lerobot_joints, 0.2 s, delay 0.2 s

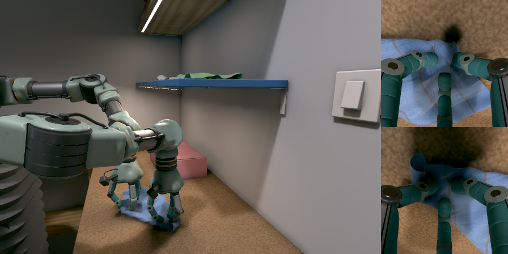R joints 78 28 -86 73 -131 101 78, 593 -193 14, 2 0 -100, -42 91 0, 20, tips 0 -19 145, 15 9 145, -15 8 145. L joints 95 -7 -120 74 -96 73 -139, 491 -90 14, 0 0 -100, -97 26 0, 21, tips 0 19 145, 16 -9 145, -16 -9 145. Torso joints 309. Base. Camera 458 -805 385, 31 94 -17, 95 -31 1
{"right_j1.pos": 77.7, "right_j2.pos": 28.4, "right_j3.pos": -86.5, "right_j4.pos": 72.6, "right_j5.pos": -131.5, "right_j6.pos": 100.9, "right_j7.pos": 78.4, "right_grip.pos": 14, "right_thumb_x.pos": 0.0, "right_thumb_y.pos": -18.5, "right_thumb_z.pos": 145.3, "right_index_x.pos": 15.4, "right_index_y.pos": 9.1, "right_index_z.pos": 145.1, "right_middle_x.pos": -14.7, "right_middle_y.pos": 8.1, "right_middle_z.pos": 144.7, "left_j1.pos": 95.4, "left_j2.pos": -6.8, "left_j3.pos": -119.8, "left_j4.pos": 74.3, "left_j5.pos": -95.7, "left_j6.pos": 73.5, "left_j7.pos": -139.4, "left_grip.pos": 15, "left_thumb_x.pos": 0.0, "left_thumb_y.pos": 19.0, "left_thumb_z.pos": 145.3, "left_index_x.pos": 15.9, "left_index_y.pos": -8.5, "left_index_z.pos": 144.7, "left_middle_x.pos": -16.2, "left_middle_y.pos": -8.8, "left_middle_z.pos": 144.7, "t1.pos": 308.9, "forward.pos": 0.0, "left.pos": 0.0, "turn_left.pos": 0.0}

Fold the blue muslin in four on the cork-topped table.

{"right_j1.pos": 77.1, "right_j2.pos": 28.4, "right_j3.pos": -86.5, "right_j4.pos": 72.8, "right_j5.pos": -131.3, "right_j6.pos": 100.7, "right_j7.pos": 78.7, "right_grip.pos": 0, "right_thumb_x.pos": 0.0, "right_thumb_y.pos": -3.9, "right_thumb_z.pos": 138.6, "right_index_x.pos": -3.3, "right_index_y.pos": -2.1, "right_index_z.pos": 134.8, "right_middle_x.pos": 3.2, "right_middle_y.pos": -1.4, "right_middle_z.pos": 135.4, "left_j1.pos": 95.0, "left_j2.pos": -7.1, "left_j3.pos": -119.9, "left_j4.pos": 73.7, "left_j5.pos": -95.9, "left_j6.pos": 73.2, "left_j7.pos": -139.5, "left_grip.pos": 0, "left_thumb_x.pos": 0.0, "left_thumb_y.pos": 4.3, "left_thumb_z.pos": 139.6, "left_index_x.pos": -1.6, "left_index_y.pos": 1.2, "left_index_z.pos": 135.8, "left_middle_x.pos": 2.2, "left_middle_y.pos": 0.9, "left_middle_z.pos": 135.9, "t1.pos": 308.6, "forward.pos": 0.1, "left.pos": 0.0, "turn_left.pos": 0.0}
